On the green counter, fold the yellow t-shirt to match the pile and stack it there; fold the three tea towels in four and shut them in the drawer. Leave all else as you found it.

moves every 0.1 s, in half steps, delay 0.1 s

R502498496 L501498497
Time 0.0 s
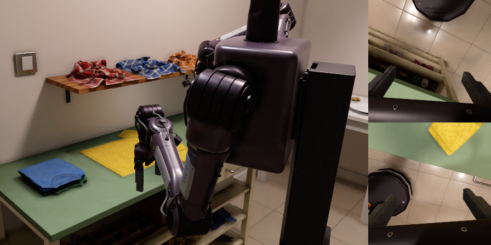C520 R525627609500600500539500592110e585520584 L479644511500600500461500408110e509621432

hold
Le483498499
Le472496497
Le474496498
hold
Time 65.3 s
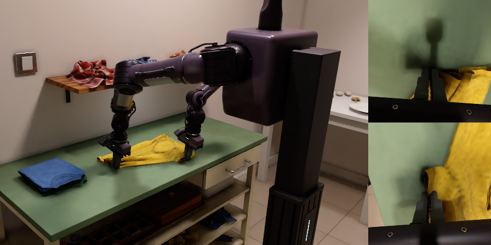C520 R511679632487598511428483567003e569564655 L436680605488599512428483567003e461567538

R504496502499500498500 L502492496499500498500
R506488501498500497500 L504486495
R508482497498500497500 L506482494496500498500
R508480495 L507480493
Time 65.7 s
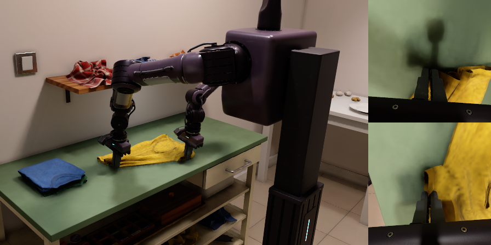C520 R511678632488599510428484567003e570563655 L436678605489599511428484567003e460566537

R508482495499500498500e498488501 L507480493499500498500
R509484496498500497500e498488501 L509482492499500498500
R511488495e501492502 L512486490
R514490493e505494504 L515488486499500498500
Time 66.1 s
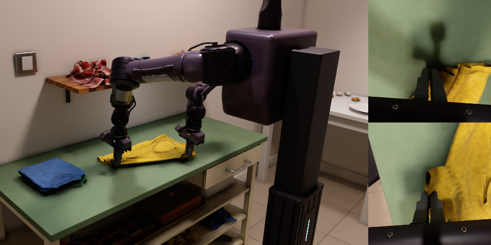C520 R512674631490599509427486567003e570560656 L438674604490599510428486568003e459563536

R518488491499500498500 L518488481499500498500
R519488490 L523488477
R521488488 L525488476497500499500
R526490488499500498500 L527490472
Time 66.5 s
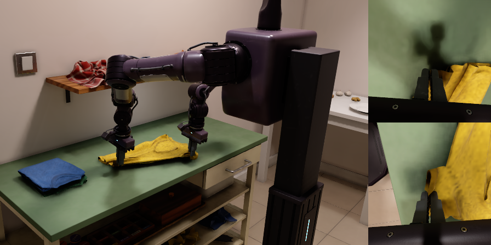C520 R516672629490599508427487567003e572559657 L442672600491599509427487568003e457561532

R526490488 L527490472499500498500
R524490486 L530490473499500498500
R524490486499500498500 L527490472e495490484
R526490488 L527490472499500498500e495488484
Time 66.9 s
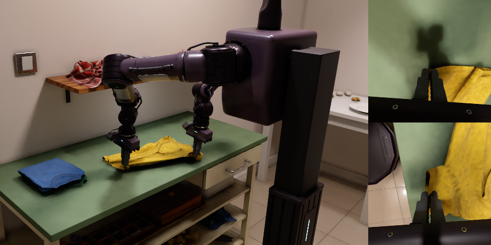C520 R521670627491599508427488568003e575558658 L448670594492599508427489568003e455560526

R526492488499500498500 L527492472
R524494489 L526494474497500499500
R521494488499500498500 L523492477
R518494491499500498500 L518494481499500498500
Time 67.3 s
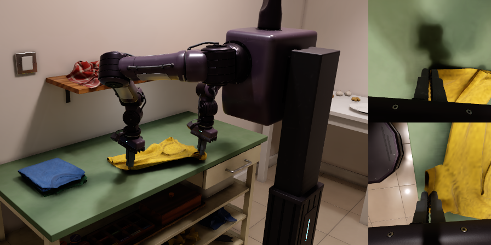C520 R526669624492599507427489568003e578557659 L454668589493599507427490568003e453558522

R516496492499500498500 L516494485499500498500
R511496495499500498500 L513496487
R508498495 L509498492499500498500
R505498497
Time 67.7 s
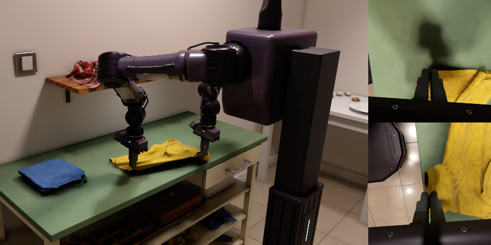C520 R528668623493600506427491568003e580557660 L457667586494600507427491568003e453557519

hold
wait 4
R500502500499500498510 L502502499498500501510
R497508499499500498506 L501506502497500499505
R496514501499500498500 L503512505
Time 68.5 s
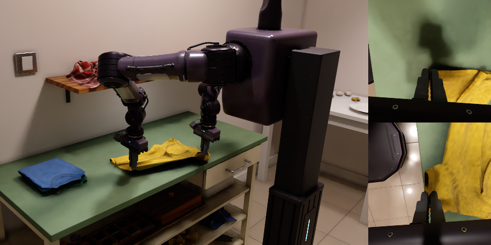C520 R528668623493600506427491568003e579557660 L457668585494600506427491568003e453557519

R492518503499500498508e484506494 L503518508499500498508
R489522502499500498500 L503522508
R487522502499500498507 L504524509
R489522502 L501522509499500498508
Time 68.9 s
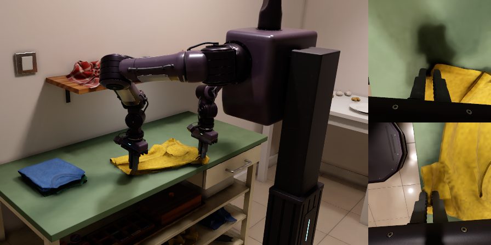C520 R526672623495600505427493568008e576559659 L457672587495600505427493568007e454560523

R491520501497500499508 L503518508499500498512
R493514500 L503512505
R496508501500500500504 L502508503500500500503
L503504501
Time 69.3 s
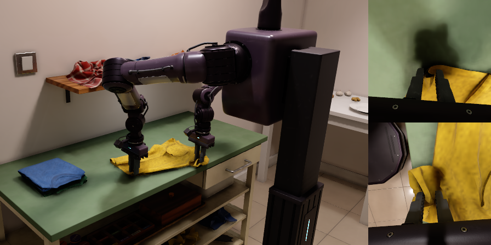C520 R524677624496600503427494568018e574562657 L457676589496600504427494568019e455563526

R502500499500500500504 L503500498500500500504
R503500498 L503498498
R505500497 L503498498
R505498497 L505498497
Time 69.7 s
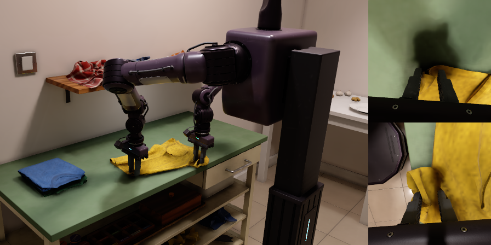C520 R524677624496600503427495568026e574562657 L457677589496600504427494568026e455563526

R505496497 L504498495
R503494498 L504496495
R503494498 L503492498500500500503
R502490499499500498500 L503488501499500498500
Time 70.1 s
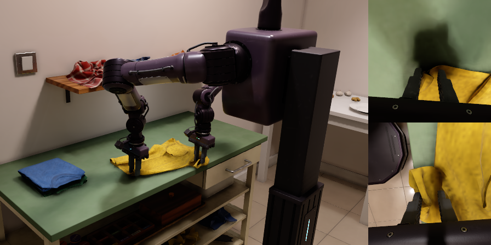C520 R524677623496600503427495568026e574562657 L458677589496600504427494568026e455563526

R501484504 L501484502
R497476509499500498500 L499476506497500499500
R496470512 L497468507496500498500
R495466518499500498500 L498464508e500480512
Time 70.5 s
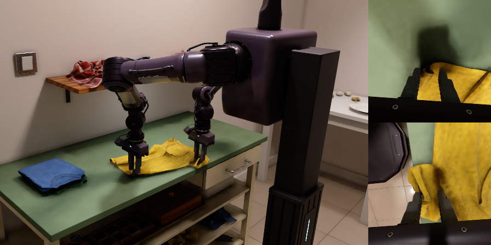C520 R524674624497600503427496568026e575560658 L458673589497600503427496568029e455562526

R495464518496500498500 L498464508499500498500e500478512
R494466516 L498466508499500498500
R495470515499500498500 L498470508498500497500
R498476511498500497500 L499476506
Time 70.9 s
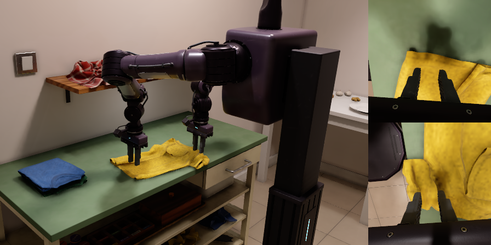C520 R523666628498600501427498568026e577555659 L457666591499600502427498568029e455557527

R497484507 L499484503499500498500
hold
hold
hold
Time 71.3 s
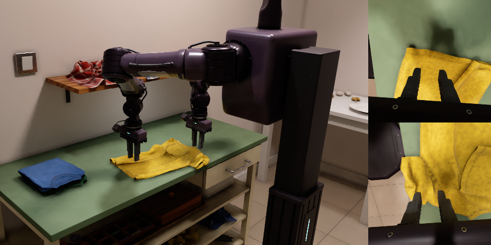C520 R522663630500600500427500568026e578553660 L456662593500600500427500568029e455555528

hold
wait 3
B503500500
B511499500
B521498500
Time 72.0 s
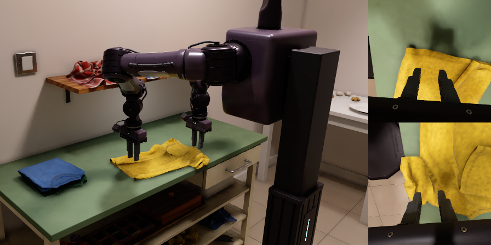C520 R521663631499600500427500568026e577554660 L456662593500600501427500568029e454555528

B530497500
L496504505 B535497500
B535497499
B530497499
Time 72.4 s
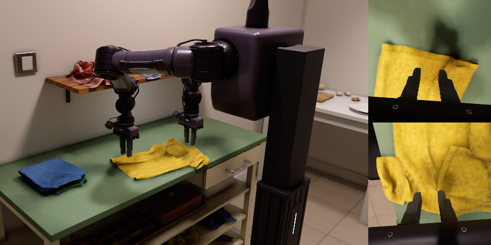C520 R512663641500600500427500568026e569554669 L446663604501600500427500568029e447556537

B521498500
B509499500
hold
hold
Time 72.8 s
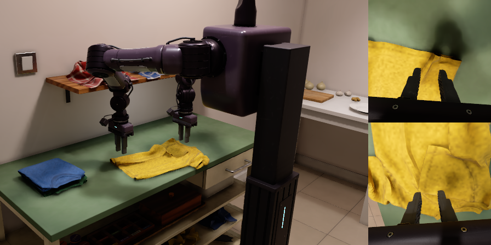C520 R507663647500600500427500568026e563553676 L441663610501600500427500568029e440555544

R502498499 L501498497
hold
hold
hold
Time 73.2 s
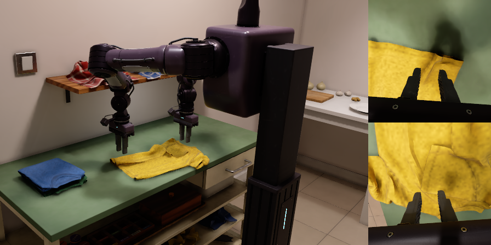C520 R508663646500600500427500568026e563553676 L442663609500600501427500568029e440556544

hold
hold
R501498502500500500503 L502498499
R497500509500500500504 L498500501
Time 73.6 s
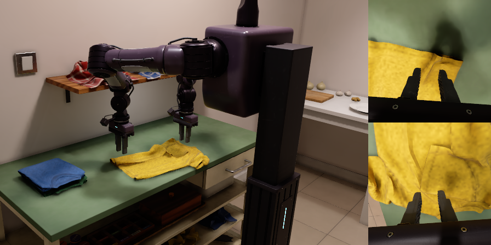C520 R508663646500600500427500568026e563553676 L442663609500600501427500568029e440556544

R493502519 L496502505
R490502525500500500506 L494502506500500500503
R490502533 L493502507
R488502537 L491502508500500500504
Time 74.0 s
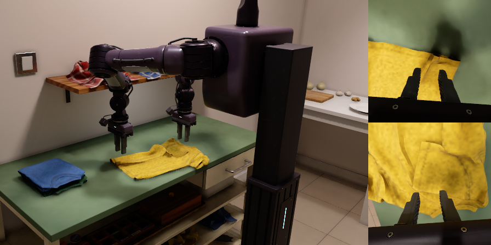C520 R505663651500600500427500568032e563553676 L440663610501600500427500568029e441556545

R485502543 L489502509
R483504547 L488504510
R481504548 L489504512
R481504548500500500504 L489504512501500502503
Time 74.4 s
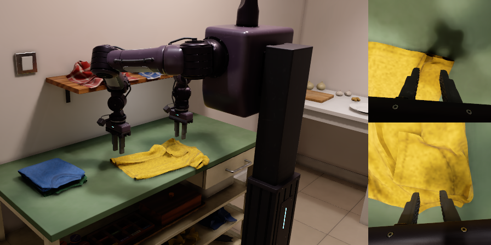C520 R502664661500600500427500568032e563554676 L438664613501600500427500568033e442557548

R483502547 L486504512
R485502546501500502505e481498493 L488502510
R484504544 L489502509
R484502542502500499506 L491502508500500500503
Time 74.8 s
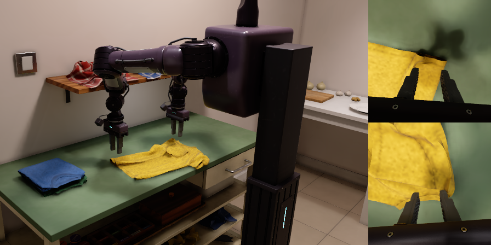C520 R498666672500600500427500568038e560554675 L435665616500600501427500568036e443558551

R489502534 L491502508
R490500525 L492502505
R495500518 L497502502498498501500
R498500511 L500500500
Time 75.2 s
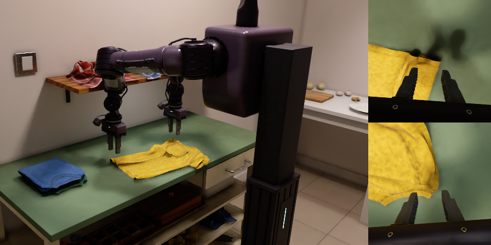C520 R495666680500600500427500568039e557555673 L432666618500600500427500568039e444559553

L502498499500500500500
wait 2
L499498498
R499498498499498503500
R498500497498496504500 L500500500504504499500
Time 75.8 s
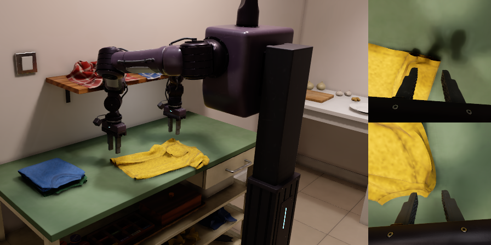C520 R495666681500600500427500568039e556555673 L432666618500600500427500568039e445559554

R498502497496494505500 L501504502508508497500
R496504493494494506500 L501508502508510495500
R493506493493492507500 L504508502508510495500
R493508493493492507500 L502510503509508496500
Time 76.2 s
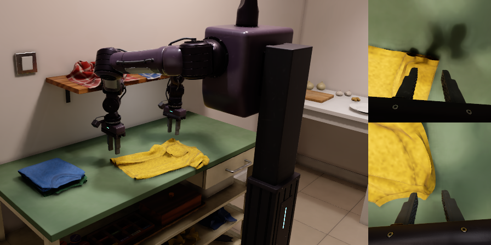C520 R493667680497600497424499565039e558555673 L432667619502600504430499571039e444560552

R492510491494494506500 L503512505508508497500
R492510491494494506500 L503514505508510497500
R492512491493492507500 L503514505509510496500
R496512493494492509500 L501514502509508496500
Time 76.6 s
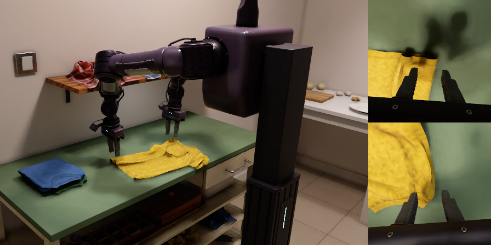C520 R491670679492599492421499561039e558557673 L432670620506599510435496576039e443561551

R497512495496494508500 L501512502509508496500
R499514496498496504500 L502512499
R501516497 L503514498
R502516499 L504516499
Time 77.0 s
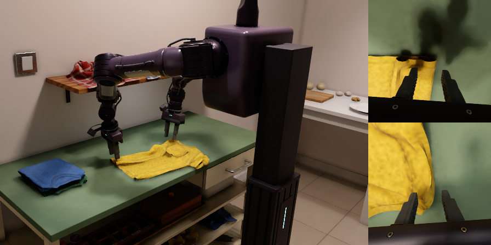C520 R490673678488598488418497557039e559560673 L432674621509598515439493579039e443564549

R502518499 L502516499
R502518499 L501514497
R503516498 L502512496
R502510499 L502508499
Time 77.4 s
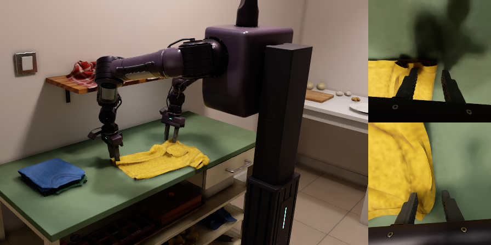C520 R490677678488598487418497557039e558563672 L433677621509598515439493579039e444566550

R502506496500500500495 L502506499500500500495
L502506496
R505502497500500500491 L504504495500500500491
R505502497 L506504494
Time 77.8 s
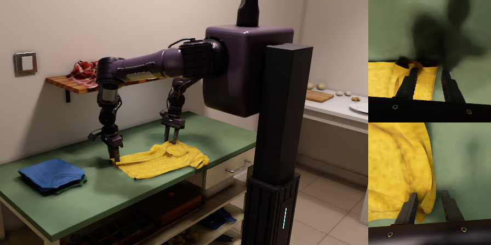C520 R490679678488598488418497557037e557564672 L433678621509598515439493579039e445567551

R505500497500500500497 L502504496501500502496
L504504495
R505502497500500500496 L504504495500500500496
R507502496 L504504495
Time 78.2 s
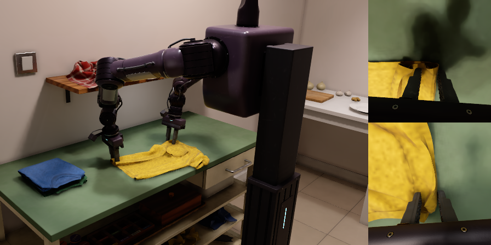C520 R491679677488598487418497557027e558564672 L433678620509598515439494579026e444567550

R507500496500500500496 L504504495503500501496
R507500496 L504504492
R507502496500500500496 L504504495500500500496
R507502496 L504504492
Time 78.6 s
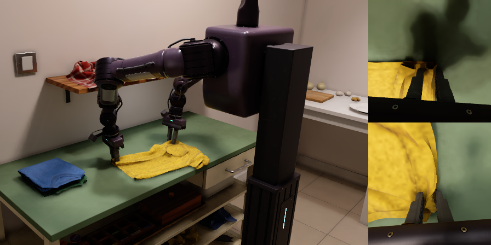C520 R492679677488598487418497557019e558564672 L434679619509598516439493579018e444567549

R507500496500500500493 L504504492500500500492
R510500493500500500493 L506504491500500500493
R510502493 L506502491500500500495
R507502496500500500495 L506504491500500500500
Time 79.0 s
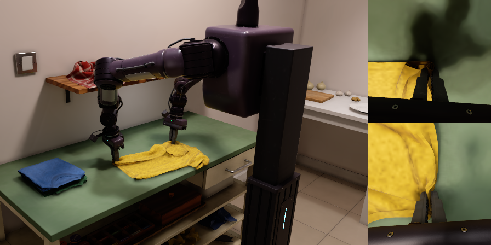C520 R493679676488598487418497557005e560563673 L434679619509598515439494579006e443566548

hold
hold
hold
hold
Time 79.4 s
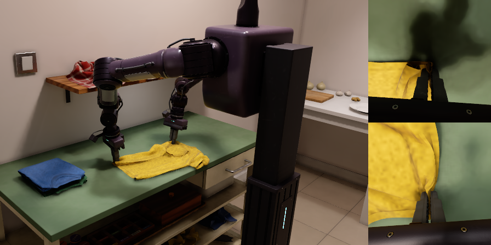C520 R493679676487598487418497557004e560563673 L435679618509598516439493579004e443566547

hold
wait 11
R505496497498502501500 L504498492501498497500
R507490496497504502500 L505492489502494496500e497494495
R505480497498506504500 L504482488503494498500
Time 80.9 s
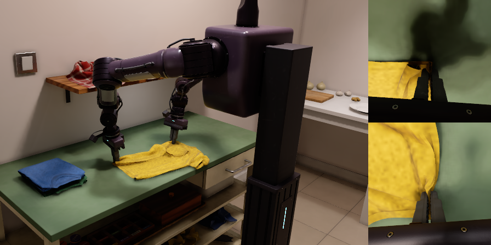C520 R493678675487598487418497558004e561563674 L435678618510598516438493578004e443566547

R505470497498506504500 L504472488503494498500
R508464497498504504500 L505466485502494496500
R508462497498504504500 L505462485504494495500
R509462496498504504500e523480509 L505460485505496497500
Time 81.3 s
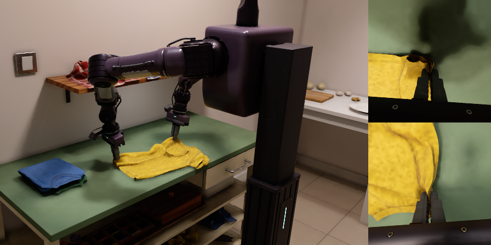C520 R494672675484598486421496561004e566560676 L436672615511598519434493575004e440563541

R509460496498504504500e520476508 L506462484503496498500
R510460493498504504500 L508462483502496496500
R512462492498504504500 L508460483502496496500
R515460490497504502500 L511460481501496497500
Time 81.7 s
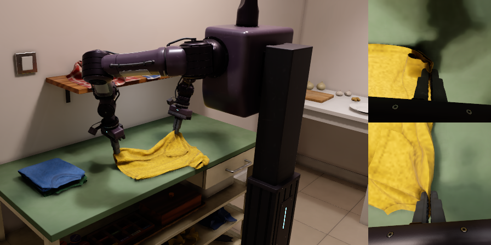C520 R496664674480597485423494563004e572555678 L437664612513597522432493573004e438559533

R516458487 L514458481501496497500
R517456486497502502500 L516456477502496496500
R518454483497504502500 L516454477502496496500
R521454481 L518454476502496496500e497476473
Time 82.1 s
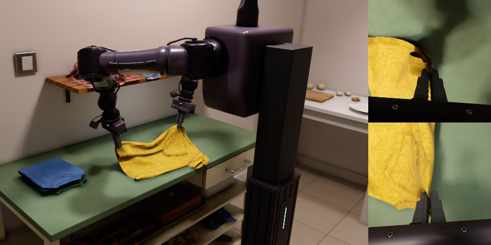C520 R500655672478596483424495565004e580551680 L439654608514596524429493571004e437555525

R521454481498502501500 L518454476e500474471
R522454483497502502500 L519454478501498497500
R522454483497504502500 L521454477502496496500
R521454484497504502500 L519454478502496496500
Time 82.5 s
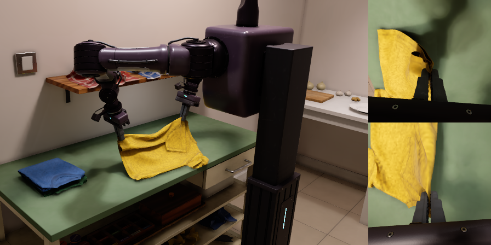C520 R504644668477596482426495567004e588547680 L443644603516596525428494569004e437550517

R520456482e526482500 L519456478499496496500
R520456482498502501500e522480497 L518456481499498496500
R520458482497500502500 L518458481501500497500
R520458482496500501500 L520456482501500497500
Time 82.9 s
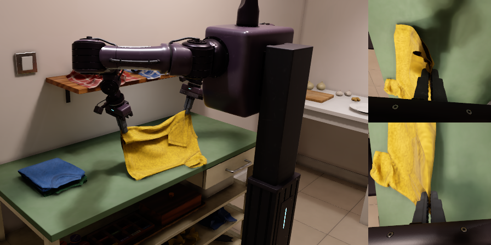C520 R508635664475595481427495568004e595544680 L447635598518595526426495567004e438547509

R521456481 L520456480501500497500
R521456481497500499500 L520456480501500497500
R521456481496498501500 L520458480499500496500
R520456482496498501500 L520456482499500496500
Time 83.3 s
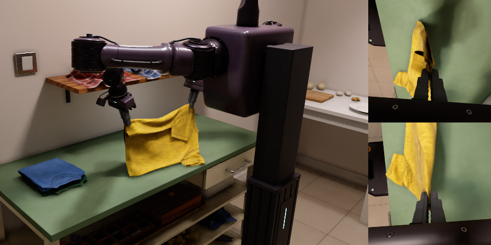C520 R513625661475594478427496568004e602541679 L451625594519594527426496567004e439545503

R521458484497500499500 L520458482502502496500
R520458482497500499500 L520458482502502496500
R521458481496500501500 L518460481499500496500
R520460482 L520460482
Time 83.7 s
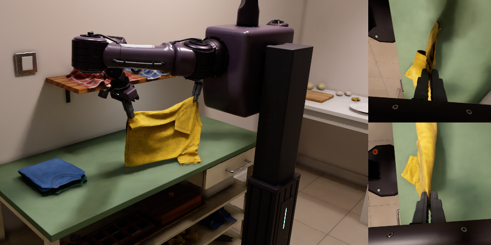C520 R517616657475594476427498568004e608540677 L455616590522594528427498568004e441543498

R518462483496500501500 L520462482501500497500
R518464483 L516462485501500497500
R518466483497500499500 L516464485499500496500
R516466485497500499500 L516466485
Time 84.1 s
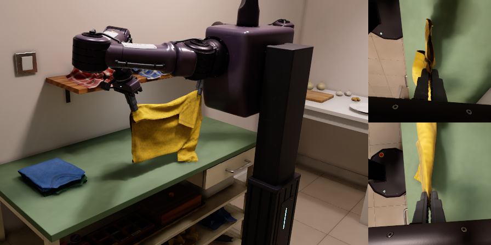C520 R521608654474593474427499568004e612539676 L459608587524593528426499568004e443541494

R516466485e513486494 L516466485501500497500
R516464485498500501500 L518466483e507486486
R518464483 L518464483502500499500e508488487
R518464483498500501500 L516464485
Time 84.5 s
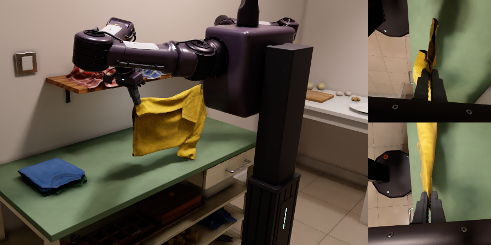C520 R524600651474592472427500568004e616537674 L462600584526592528426500568004e444540490

R518466483 L518466483
R515468486498500501500 L516468487501500497500
R514472488 L514472488
R512474490498500501500 L513474487502500499500
